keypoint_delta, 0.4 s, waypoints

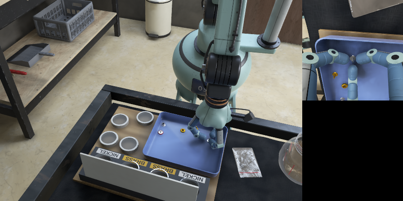R 169 650 567, 0 100 0, -70 0 -71, 15, tips 0 -16 132, 14 8 132, -13 8 132. Base. Camera 668, 0 66 75, 100 0 0

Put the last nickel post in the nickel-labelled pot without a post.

R500504500497500496503500503t500502500i498499500m502499500 B500500500
